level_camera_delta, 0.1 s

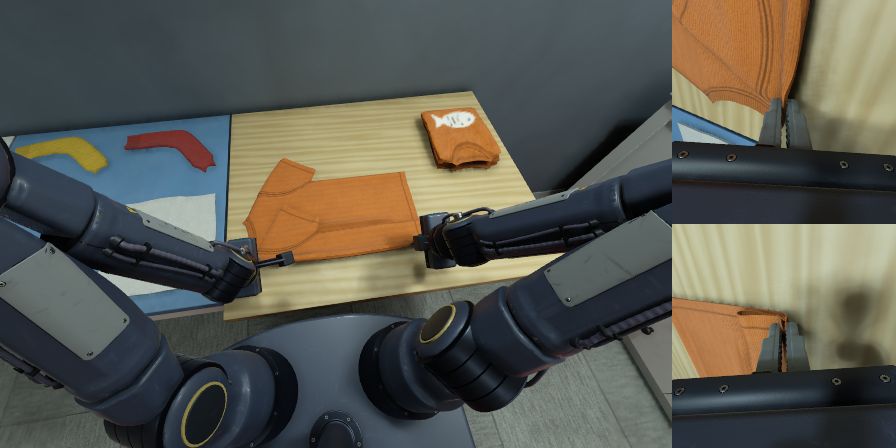R 203 632 319, -7 89 45, 13 45 -88, 5. L -185 632 261, -7 89 45, 13 45 -88, 5. Base. Camera 655, 0 87 50, 100 0 0

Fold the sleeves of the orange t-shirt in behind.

R500500499500500500505 L500499499500500500505
